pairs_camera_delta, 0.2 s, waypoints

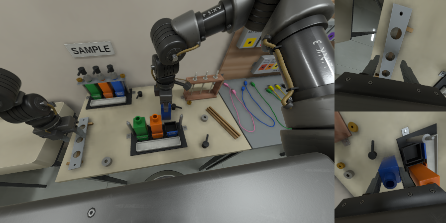R -7 -30 531, 0 59 81, 4 81 -59, 47. L -405 112 489, 0 58 81, 97 -21 15, 59. Base. Camera 1315, 0 -58 -81

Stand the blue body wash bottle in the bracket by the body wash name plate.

R: position x=+2 y=-14 z=-31 rotation rx=+0.0 ry=-0.9 rz=-1.2 grip=-3 | L: position x=+0 y=+0 z=+0 | base forward=+0 left=+0 turn_left=+0.0
